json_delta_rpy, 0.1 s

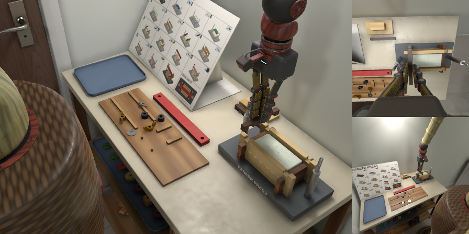R 612 26 153, -1 -1 -100, 17 -99 1, 11. Camera 140 -510 732, 32 69 -66, 91 -42 0

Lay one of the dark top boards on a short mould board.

{"arm": {"position": {"x": 0.4, "y": -0.1, "z": -4.0}, "rotation": {"roll": -0.1, "pitch": -0.2, "yaw": -0.3}, "grip": 0.06}}
